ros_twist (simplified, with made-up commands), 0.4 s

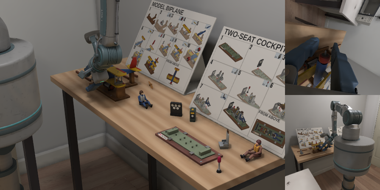R 427 -9 77, 23 78 -57, 17 55 82, 40. Base. Camera -704 -1334 726, 68 62 -39, 66 -75 -4

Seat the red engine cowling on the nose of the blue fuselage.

twist: {linear: {x: 0.039, y: -0.010, z: 0.001}, angular: {x: 0.00, y: 0.00, z: 0.00}}
gripper: {position: 0.040}
cmd_vel: {linear: {x: 0.000, y: 0.000}, angular: {z: 0.000}}
